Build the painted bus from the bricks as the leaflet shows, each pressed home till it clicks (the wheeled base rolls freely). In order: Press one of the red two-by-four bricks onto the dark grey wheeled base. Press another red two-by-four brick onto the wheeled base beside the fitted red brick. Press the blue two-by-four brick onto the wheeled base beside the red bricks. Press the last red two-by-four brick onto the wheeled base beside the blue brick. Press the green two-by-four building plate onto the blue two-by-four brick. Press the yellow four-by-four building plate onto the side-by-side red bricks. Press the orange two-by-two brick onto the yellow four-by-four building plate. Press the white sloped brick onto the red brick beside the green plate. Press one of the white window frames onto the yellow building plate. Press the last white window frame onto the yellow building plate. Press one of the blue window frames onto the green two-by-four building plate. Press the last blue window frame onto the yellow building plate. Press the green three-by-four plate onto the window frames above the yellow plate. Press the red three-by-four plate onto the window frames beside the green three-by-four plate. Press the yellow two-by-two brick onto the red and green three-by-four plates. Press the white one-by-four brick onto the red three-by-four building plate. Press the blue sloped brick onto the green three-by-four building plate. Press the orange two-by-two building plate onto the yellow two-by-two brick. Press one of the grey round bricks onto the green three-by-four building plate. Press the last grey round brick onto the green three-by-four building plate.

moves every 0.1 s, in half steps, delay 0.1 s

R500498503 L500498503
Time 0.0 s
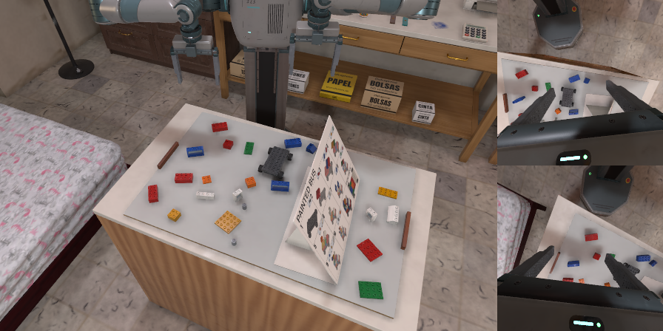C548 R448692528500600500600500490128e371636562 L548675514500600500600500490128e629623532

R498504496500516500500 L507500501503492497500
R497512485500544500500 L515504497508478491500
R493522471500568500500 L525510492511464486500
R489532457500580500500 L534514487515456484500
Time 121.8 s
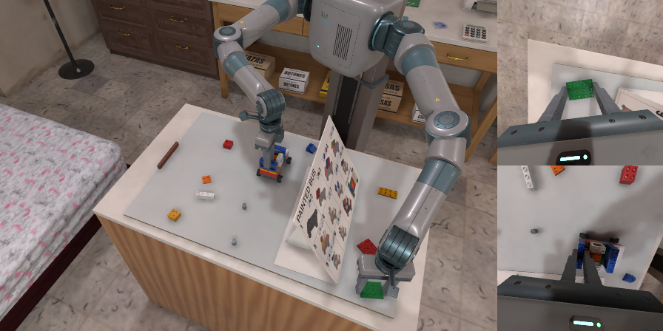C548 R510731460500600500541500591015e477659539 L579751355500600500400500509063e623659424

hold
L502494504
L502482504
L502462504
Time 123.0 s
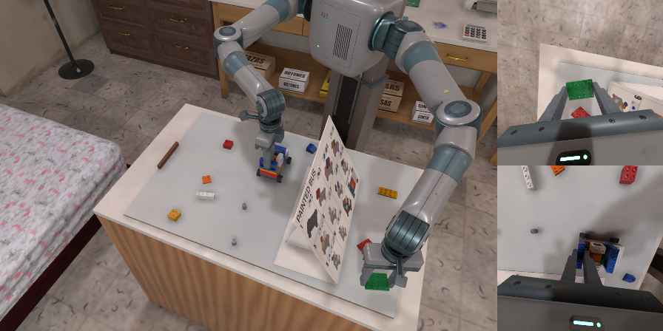C548 R510731460500600500541500591015e477659539 L579736355500600500400500509063e627651424

hold
hold
hold
R500500503
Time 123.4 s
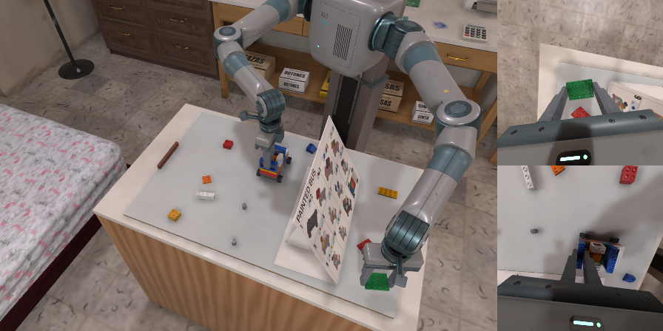C548 R510731460500600500541500591015e477659539 L579736355500600500400500509063e627651424

R500498503
R500494503
hold
R503496503
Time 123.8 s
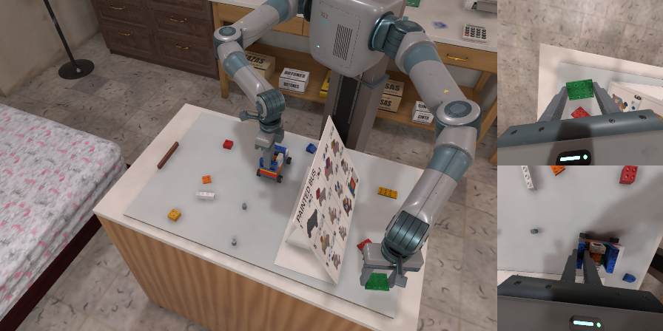C548 R510730460500600500541500591015e477659539 L579736355500600500400500509063e627651424

R503498503
R503502503
R504502501
R504502501
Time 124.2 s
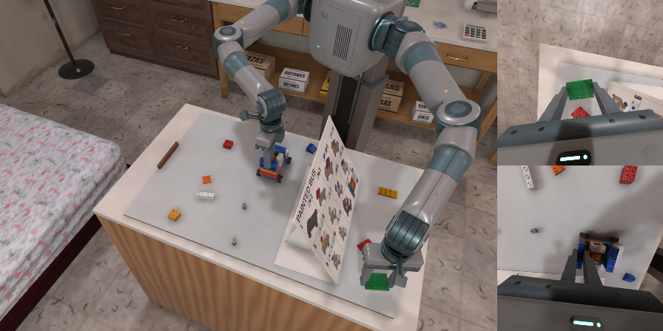C548 R510731460500600500541500591015e477659539 L579736355500600500400500509063e627651424

R503502503
R500502503
R499502504
hold
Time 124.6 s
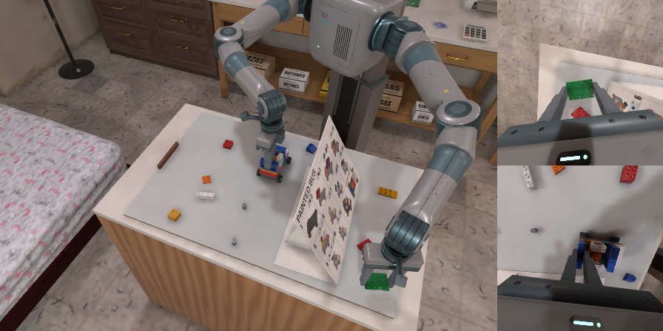C548 R510731460500600500541500591015e478659539 L579736355500600500400500509063e627651424

hold
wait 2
R500502503500500500511
hold
hold
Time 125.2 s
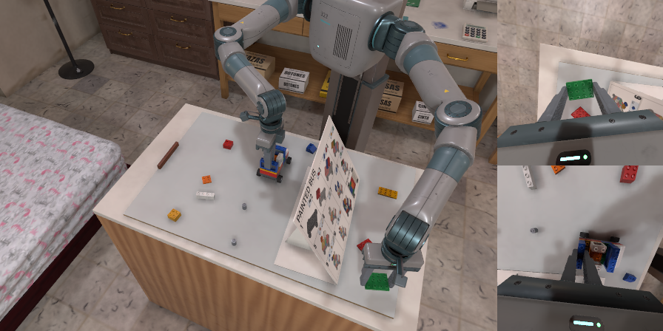C548 R510731460500600500541500591026e478659539 L579736355500600500400500509063e627651424

hold
R502480504
R499448504
R504436514500500500540
